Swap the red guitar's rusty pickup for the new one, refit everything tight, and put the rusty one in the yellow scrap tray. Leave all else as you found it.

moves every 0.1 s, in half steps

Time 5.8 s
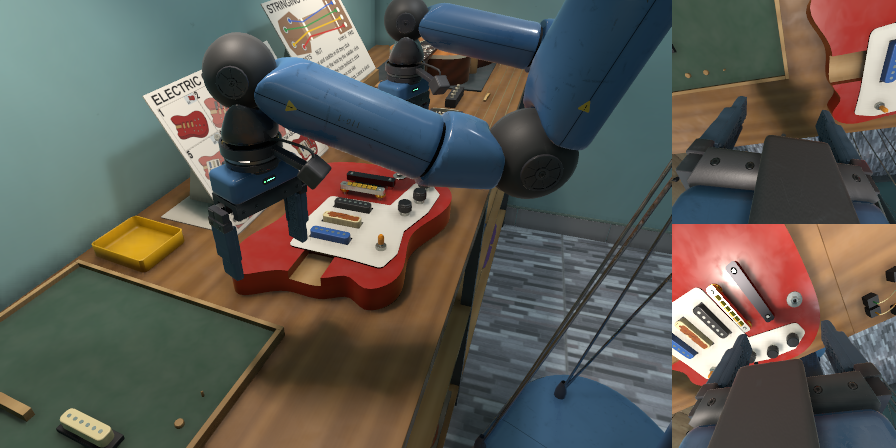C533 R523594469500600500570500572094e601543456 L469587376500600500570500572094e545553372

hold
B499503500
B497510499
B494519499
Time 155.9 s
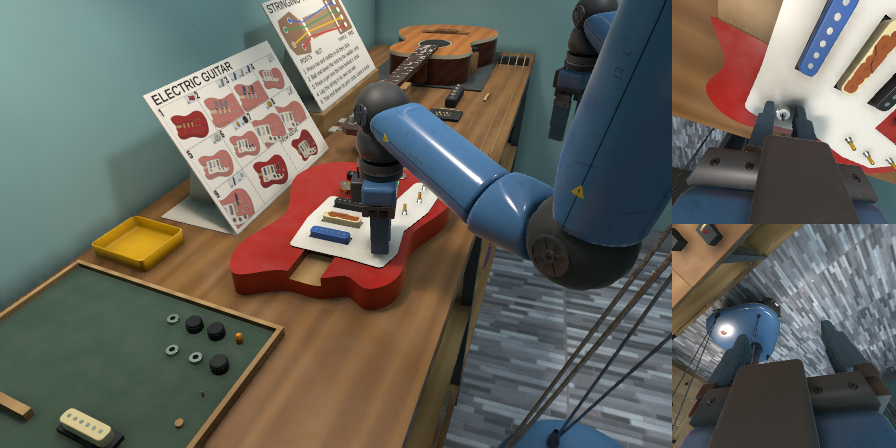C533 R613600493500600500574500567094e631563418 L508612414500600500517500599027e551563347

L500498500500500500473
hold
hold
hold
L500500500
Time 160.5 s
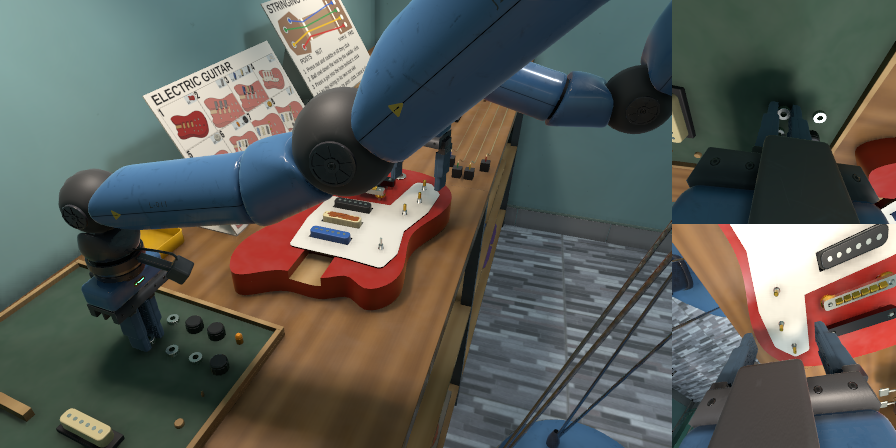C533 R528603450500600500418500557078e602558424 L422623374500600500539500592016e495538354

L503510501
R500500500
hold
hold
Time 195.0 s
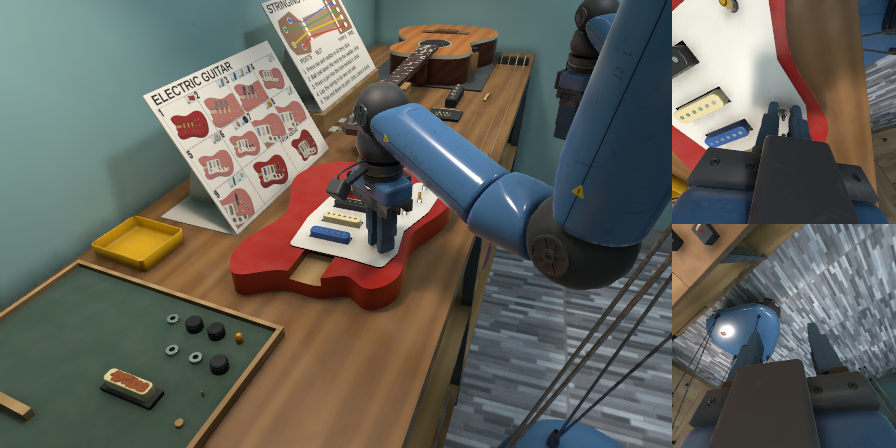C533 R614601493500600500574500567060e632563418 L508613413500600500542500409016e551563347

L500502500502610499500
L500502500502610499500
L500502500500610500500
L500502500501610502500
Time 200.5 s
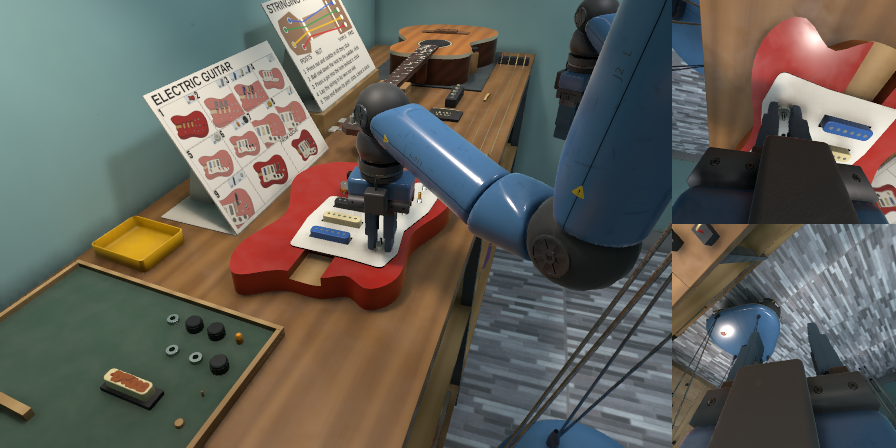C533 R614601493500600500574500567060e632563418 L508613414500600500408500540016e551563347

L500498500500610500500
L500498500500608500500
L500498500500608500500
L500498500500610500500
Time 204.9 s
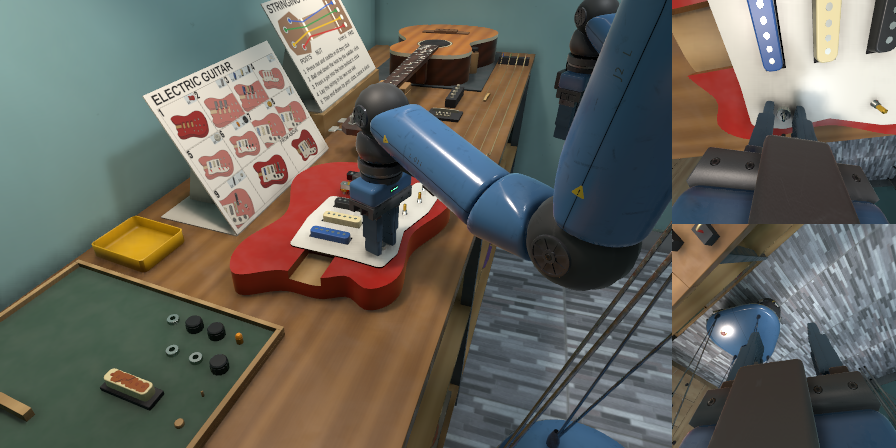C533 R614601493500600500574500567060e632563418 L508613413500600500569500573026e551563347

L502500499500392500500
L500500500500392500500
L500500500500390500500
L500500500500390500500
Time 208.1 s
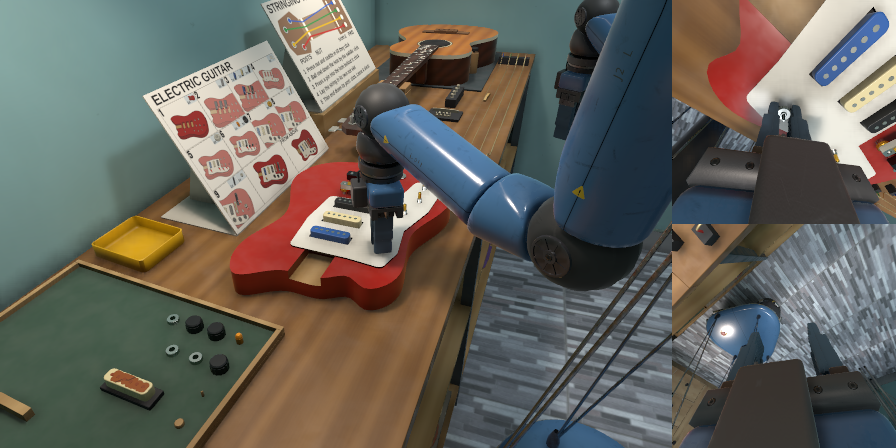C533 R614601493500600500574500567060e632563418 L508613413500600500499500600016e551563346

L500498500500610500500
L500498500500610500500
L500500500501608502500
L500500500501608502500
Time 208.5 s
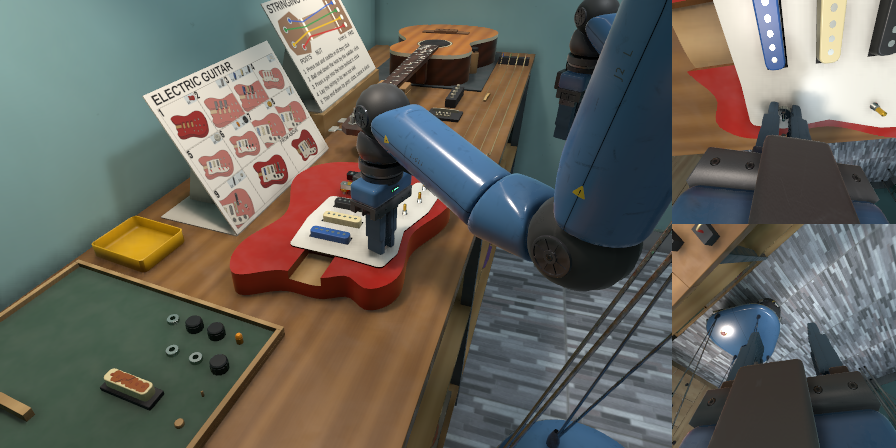C533 R614601493500600500574500567060e632563418 L508613413500600500574500568016e551563346

L500498500500610500500
L500498500500610500500
L500498500500610500500
L500498500500608500500
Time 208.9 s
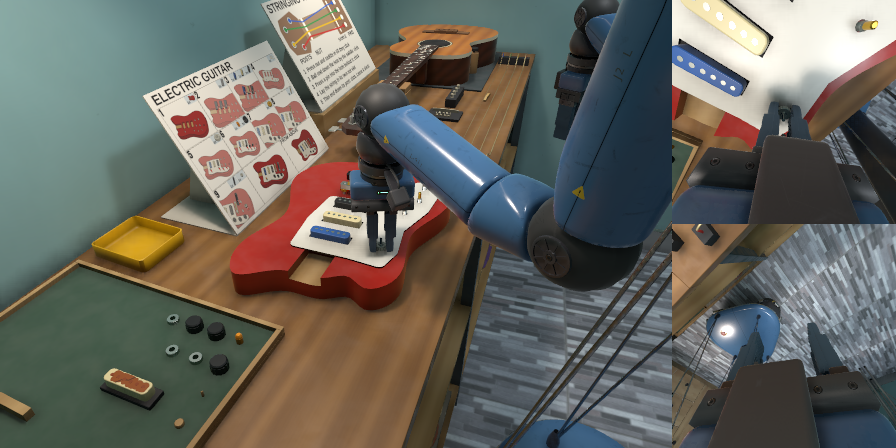C533 R614601493500600500574500567060e632563418 L508613413500600500600500490016e551563346

L500500500500608500500
L501500502500608500500
L501498502500610500500
L500498500500610500500
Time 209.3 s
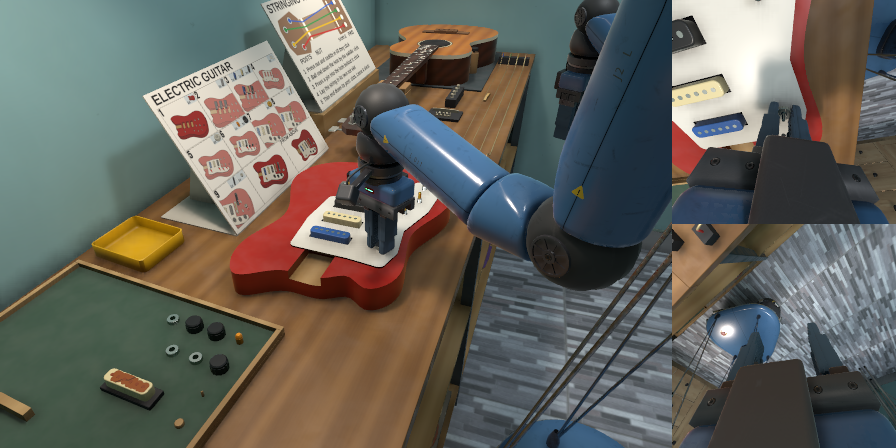C533 R614601493500600500574500567060e632563418 L508613413500600500559500420016e551563347

L500498500500608500500
L500498500500608500500
L502500499500610500500
L502500499500610500500
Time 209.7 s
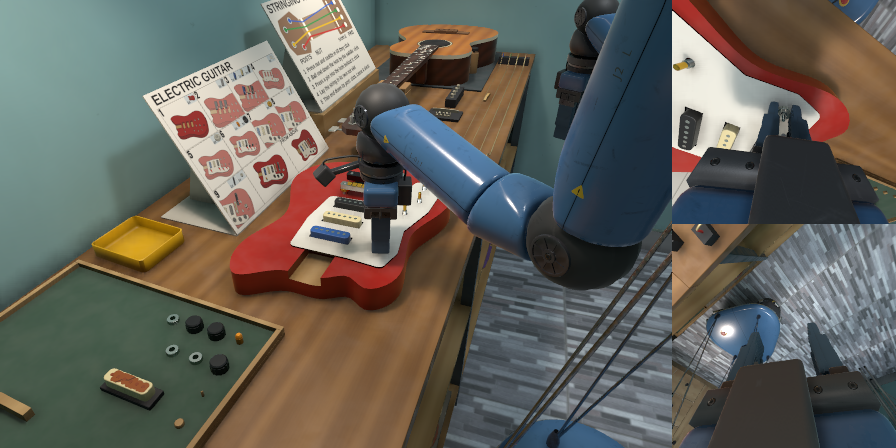C533 R614601493500600500574500567060e632563418 L508613413500600500491500400016e551563347

L502498499502608499500
L502498499500600500515
L502498499500562500511
L502498499500522500500
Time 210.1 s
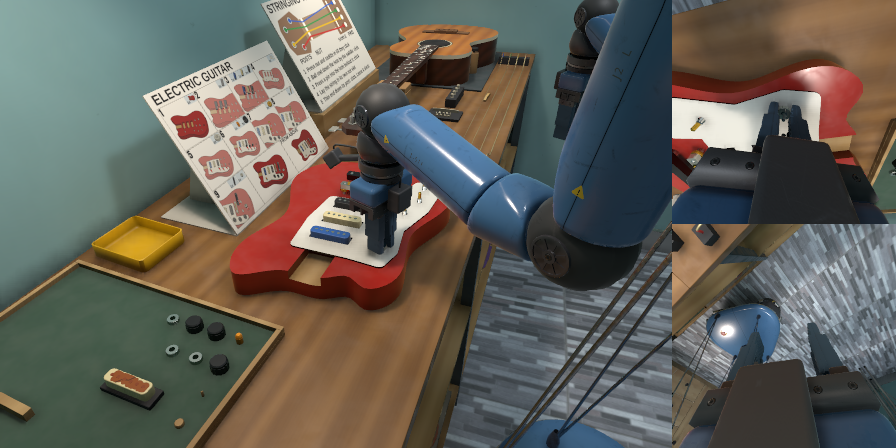C533 R614601493500600500574500567060e632563418 L508613414500600500429500429016e551563346

hold
hold
L500500500
L500500500500492500500
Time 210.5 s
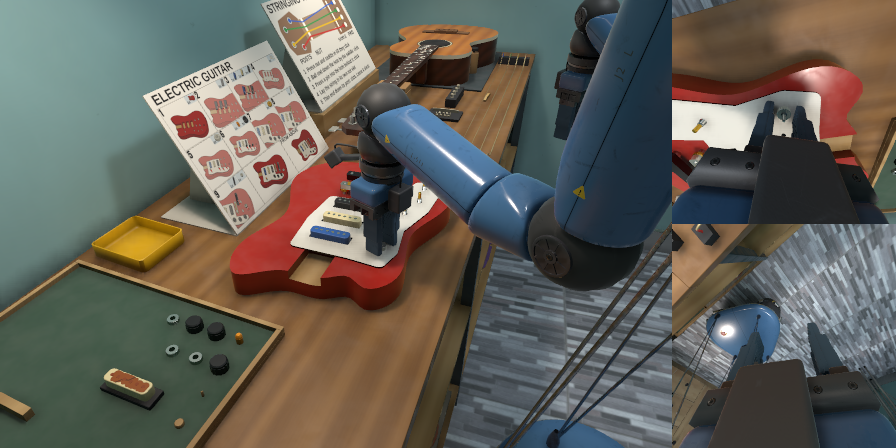C533 R614601493500600500574500567060e632563418 L508613413500600500429500429027e551563346

L500500500500454500500
L500500500500414500500
L500500500500396500500
L500500500500392500500
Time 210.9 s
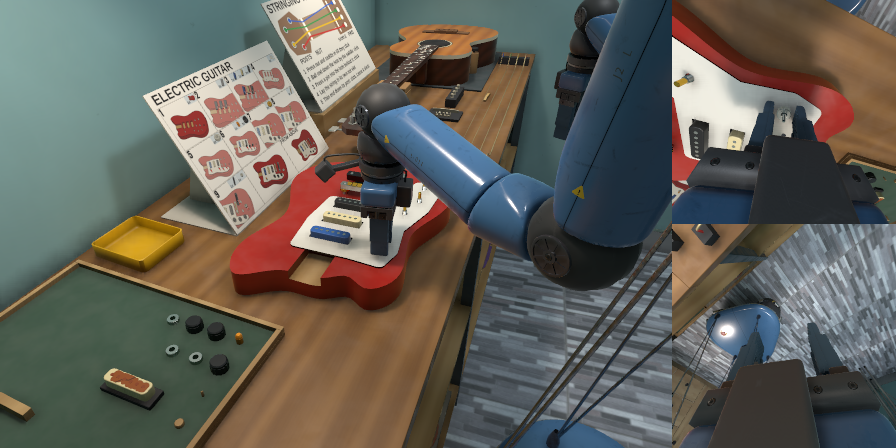C533 R614601493500600500574500567060e632563418 L508613414500600500486500401027e551563346

L500500500500392500500
L500498500500392500500
L500498500500392500500
L500500500500392500500
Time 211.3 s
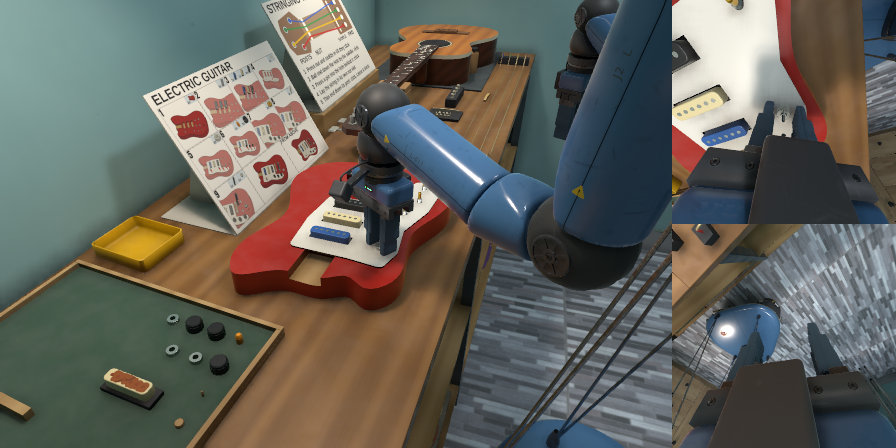C533 R614601493500600500574500567060e632563418 L508613414500600500564500423027e551563347

L499500498500392500500
L499500498500392500500
L500500500500392500500
L500500500500392500500
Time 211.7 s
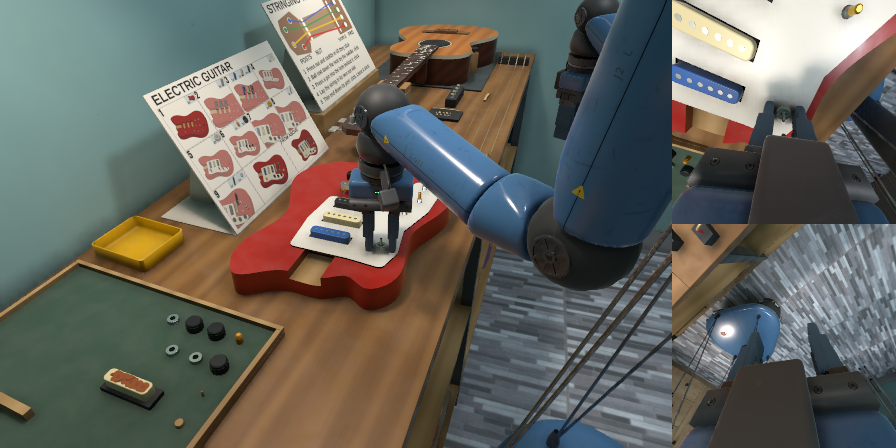C533 R614601493500600500574500567060e632563418 L508613413500600500599500485027e551563346

L500498500500392500500
L500498500500400500500
L500500500500438500500
hold
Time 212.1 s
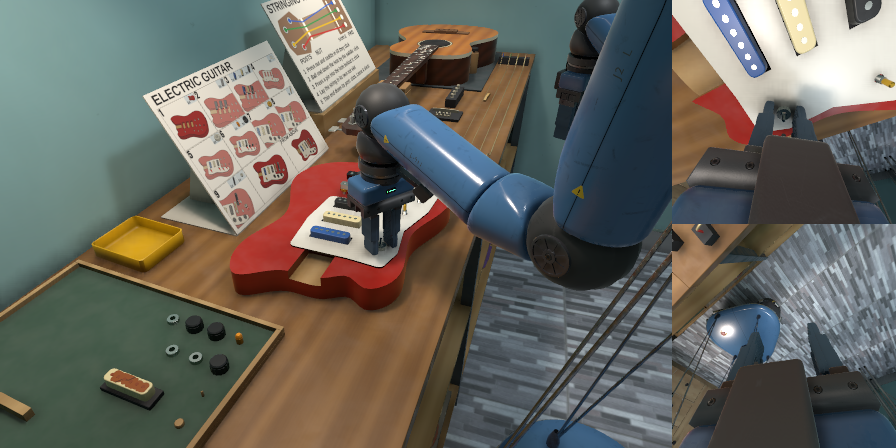C533 R614601493500600500574500567060e632563418 L508613413500600500586500550027e551563347

hold
L500500500500500500473
hold
hold
hold
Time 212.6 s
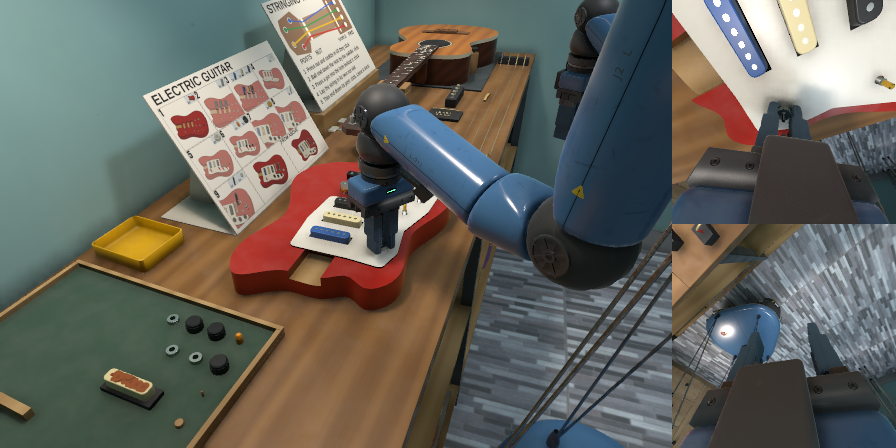C533 R614601493500600500574500567060e632563418 L508613414500600500586500551017e551563347

L500498500
hold
L500498500500508500500
L500498500500542500500
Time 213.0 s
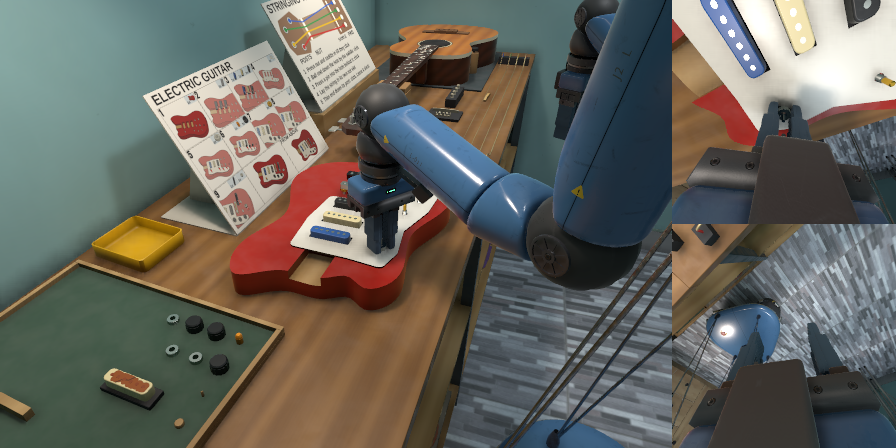C533 R614601493500600500574500567060e632563418 L508613414500600500589500545016e551563347

L500498500500580500500
L500498500500596500500
L500498500500598500500
L500498500500598500500
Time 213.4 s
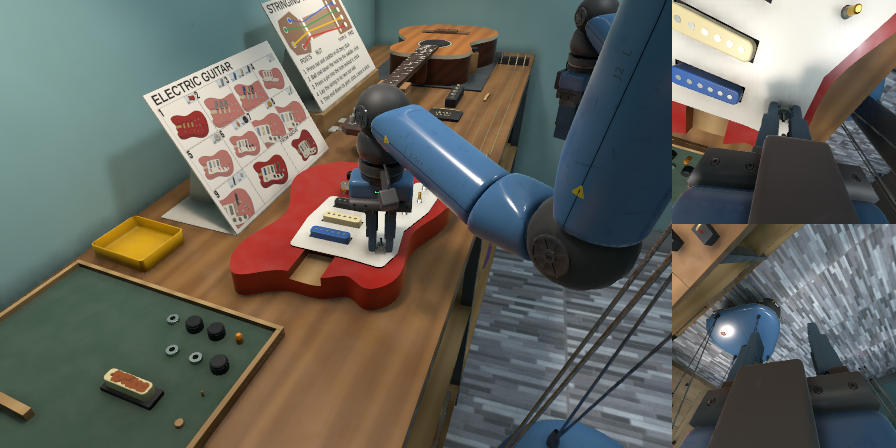C533 R614601493500600500574500567060e632563418 L508613414500600500597500475016e551563347

L500498500500598500500
L500498500500600500500
L500498500500600500500
L500498500500598500500
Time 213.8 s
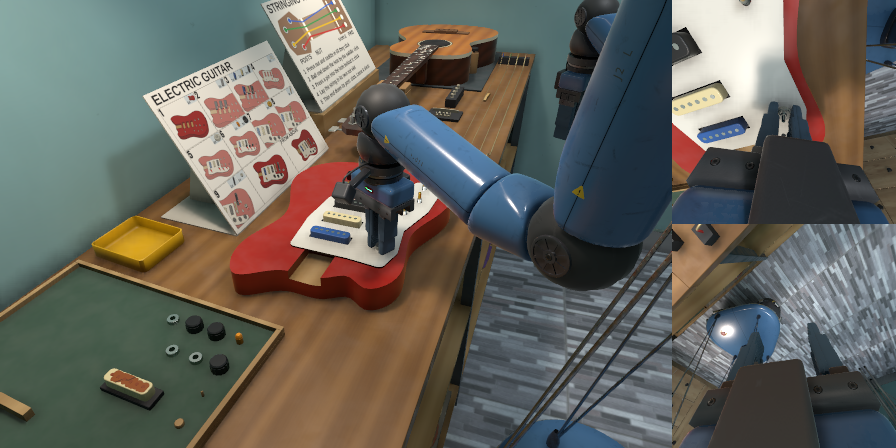C533 R614601493500600500574500567060e632563418 L508613413500600500553500415016e551563346

L500498500500598500500
L500498500500600500500
L500498500500600500500
L500500500500600500500
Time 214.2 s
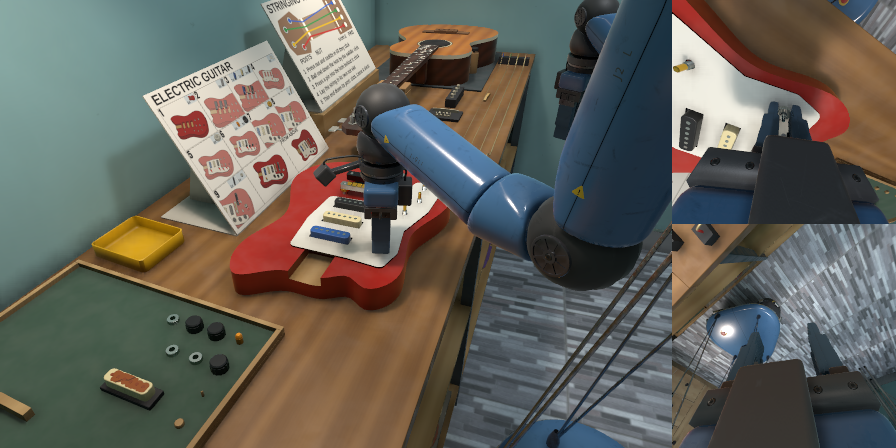C533 R614601493500600500574500567060e632563418 L508613413500600500480500402016e551563347

L500500500500592500500
L500500500500558500500
hold
L500500500500504500500
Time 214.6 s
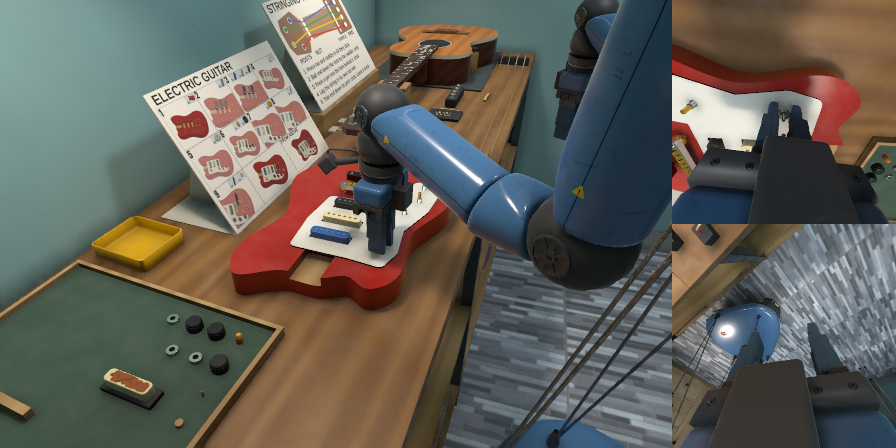C533 R614601493500600500574500567060e632563418 L508613413500600500448500415017e551563347

hold
L502500499500500500515
L502500499500500500510
hold
hold
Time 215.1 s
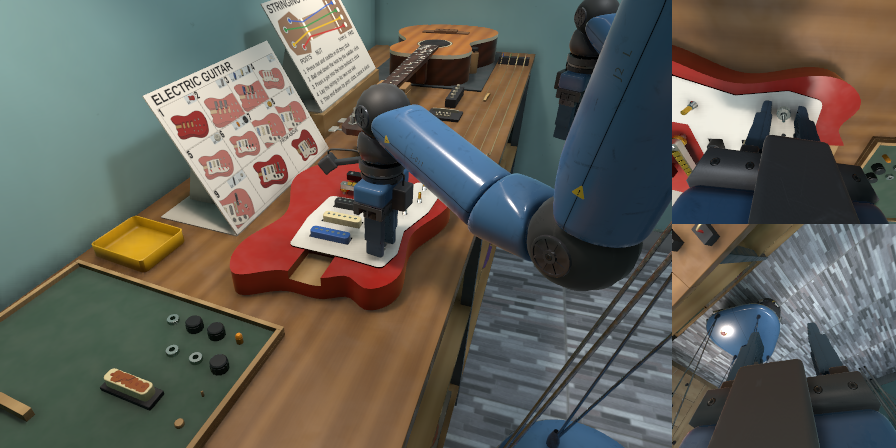C533 R614601493500600500574500567060e632563418 L508613413500600500448499415027e551563346

L500498500
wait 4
L500500500
hold
hold
L500488500
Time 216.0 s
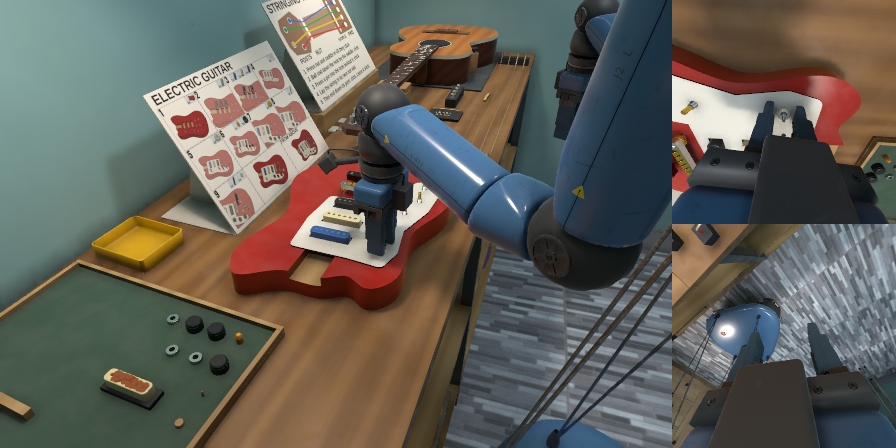C533 R614601493500600500574500567060e632563418 L508613414500600500448500415027e551563347

L500476500
L500466500
L497462497
L477468486500494500500
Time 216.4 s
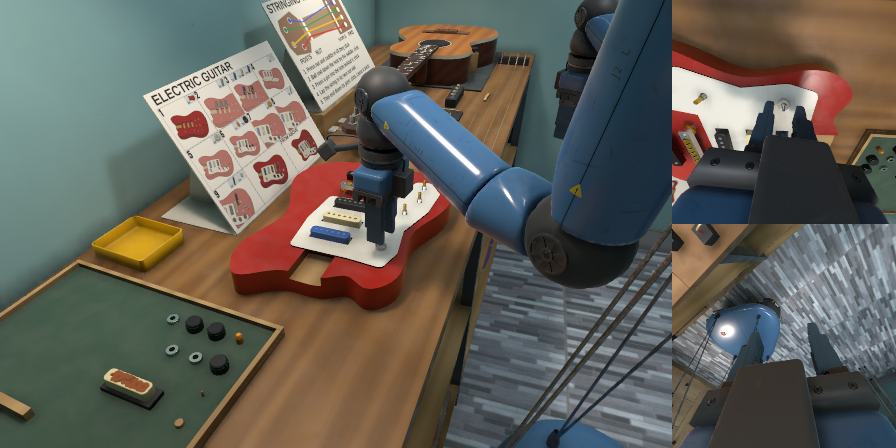C533 R614601493500600500574500567060e632563418 L508607413500600500448500415027e550563347

L454476473500486500500
L435484462500464500500
L421490455500440500500
L416496452500416500500
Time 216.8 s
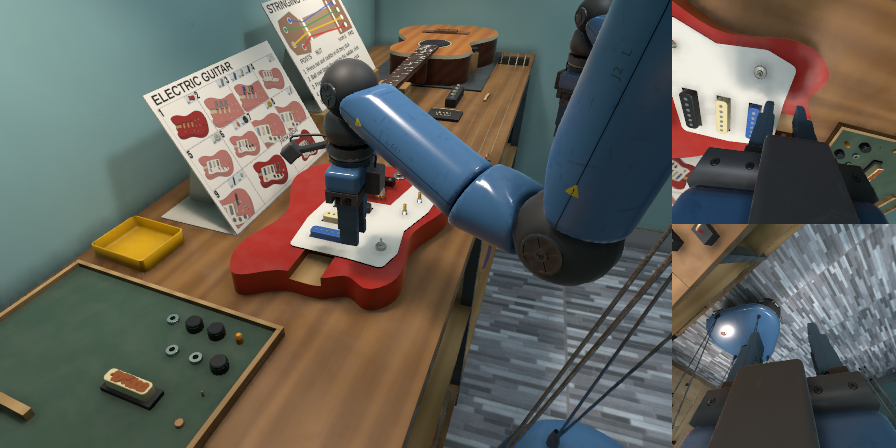C533 R614601493500600500574500567060e632563418 L494602405500600500473500404027e547563348

L416498452500400500500
L415500451500392500500
L415500451498390501500
L413500451498390501500
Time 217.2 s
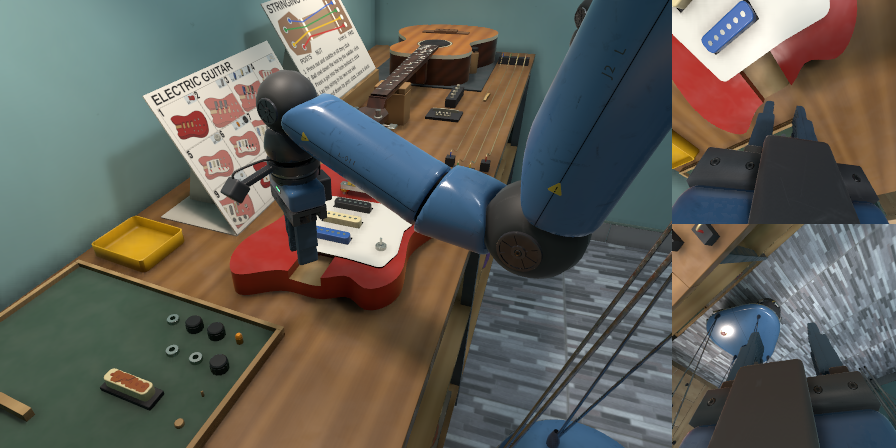C533 R614601493500600500574500567060e632563418 L476602395500600500551500414027e539561350

L413498451500390500500
L415498451500390500500
L416500452498390501500
L416504452498390501500
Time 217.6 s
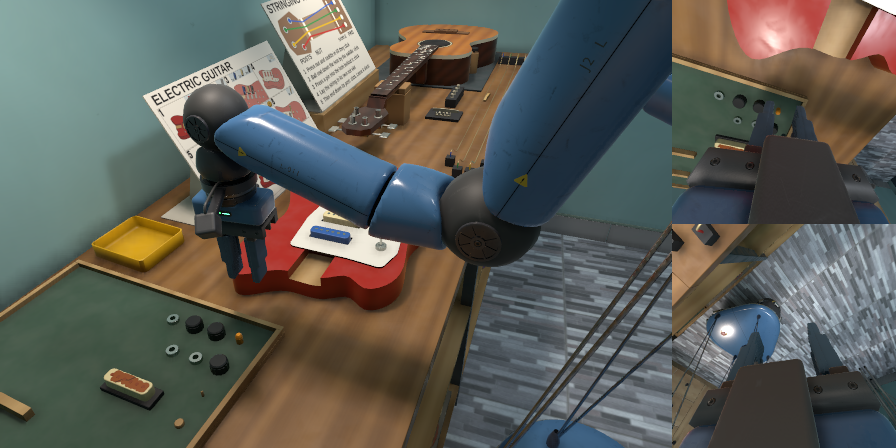C533 R614601493500600500574500567060e632563418 L456602384501600500598499481027e528558351

L416508452498390501500
L416516452499390503500
L421526455501392502500
L437538463500402500500
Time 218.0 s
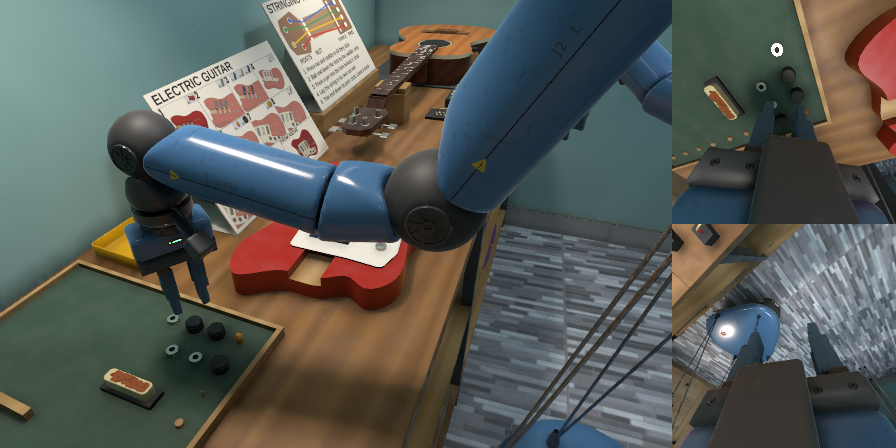C533 R614601493500600500574500567060e632563418 L438606373500600500579500561027e514553351

L454548473500414500500
L475544486499438503500
L491530495499464503500
L498514501501484502500
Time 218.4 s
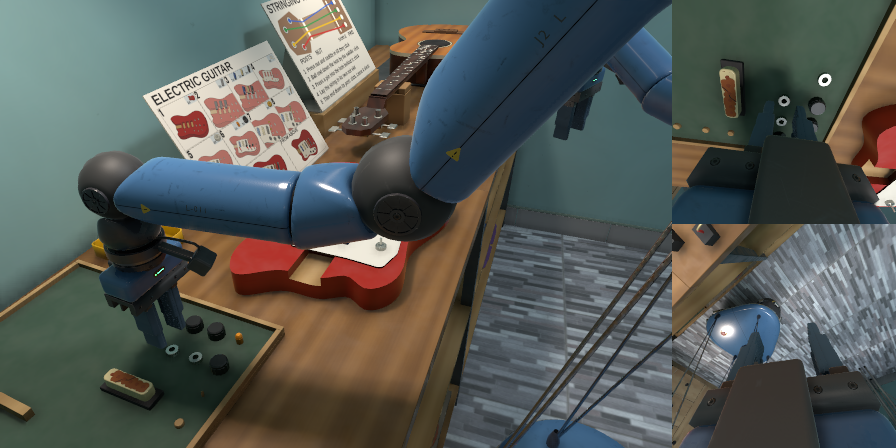C533 R614601493500600500574500567060e632563418 L431615369500600500542500591027e509549350

L501504502
L503500501500500500500
hold
L500504500
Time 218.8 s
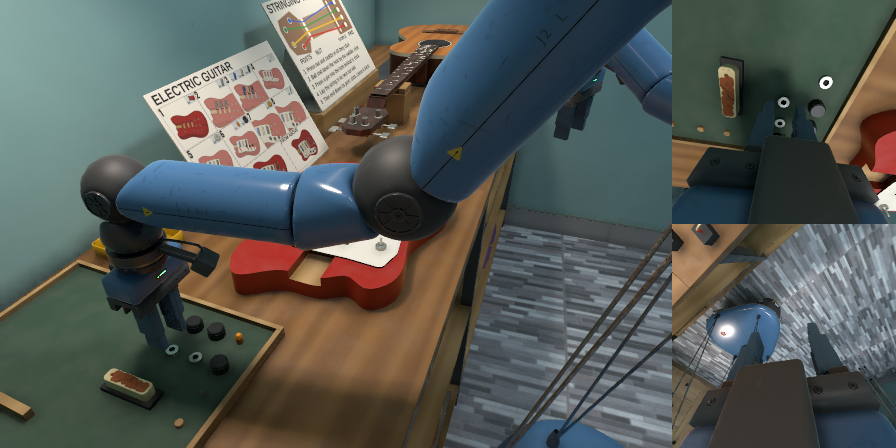C533 R614601493500600500574500567060e632563418 L431616369500600500539500592027e509549350

L500520500
L500534500
L500534500
L500526500
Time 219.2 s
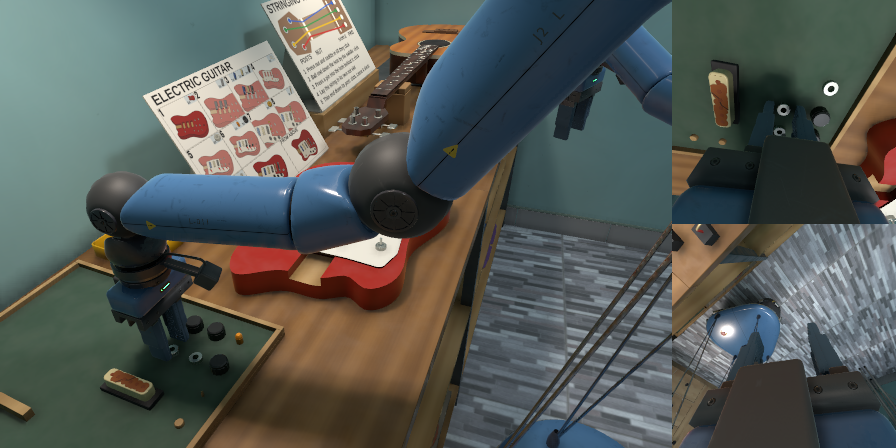C533 R614601493500600500574500567060e632563418 L431622370500600500540500592027e508549350

L500514500
hold
hold
L502498499500500500473
